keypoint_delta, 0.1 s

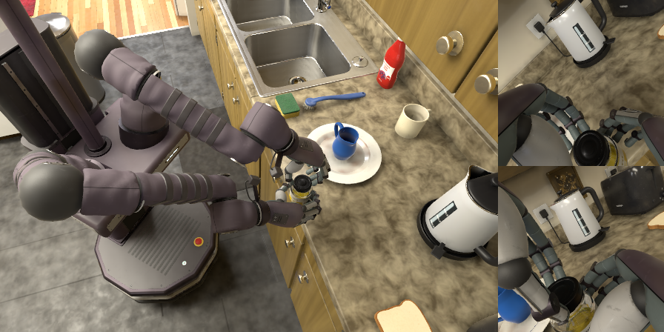R 132 792 464, 44 46 77, 87 1 -50, 51, tips 14 8 140, 20 73 141, 4 75 141, -12 72 136, -27 69 121. L 131 744 464, 0 100 0, -100 0 -7, 43, tips 15 -11 140, 21 -70 141, 4 -68 141, -13 -61 136, -28 -63 121. Camera 880, -2 82 57, 100 2 0

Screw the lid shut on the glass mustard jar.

R500500500512499492486499507t500530495i499482495m501489497r500494499l500500500 L501501500515500520481501480t502471494i499519495m501510497r500500500l500500500
